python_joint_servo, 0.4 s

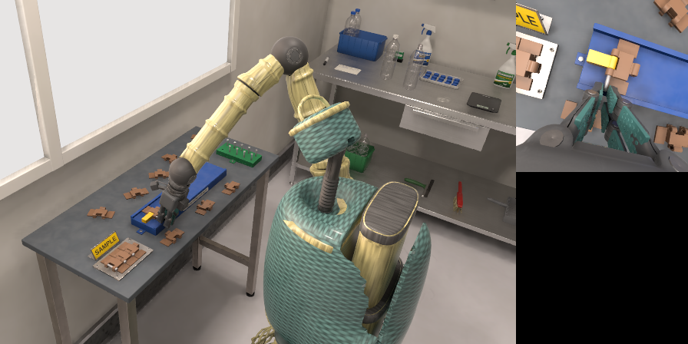R joints 154 2 46 123 125 38 83, 555 102 49, 30 1 -95, 2 -100 -1, 10. Torso joints 473. Base. Camera -268 1087 1100, 38 -75 -55, -86 -50 9
arm.servo_j([2.694, 0.028, 0.802, 2.151, 2.189, 0.657, 1.453])
arm.gripper.move(0.010)
torso.move(0.473)
base.move(0.000, 0.000, 0.000)

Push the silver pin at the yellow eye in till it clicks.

arm.servo_j([2.687, 0.029, 0.803, 2.144, 2.193, 0.668, 1.445])
arm.gripper.move(0.018)
